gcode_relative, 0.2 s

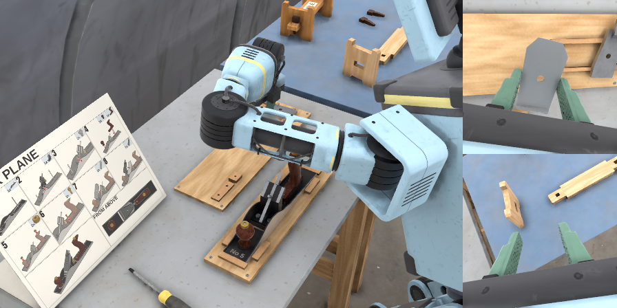R 480 -359 266, 66 8 -75, 12 -99 0, 52. L 528 216 96, 13 -6 -99, 20 -98 9, 50. Base. Camera -535 991 1025, 65 -42 -63, -54 -84 0

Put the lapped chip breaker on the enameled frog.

T2 G91 G1 X-30.5 Y29.4 Z7.8 A-1.5 B-5.4 C-10.1 S39.7
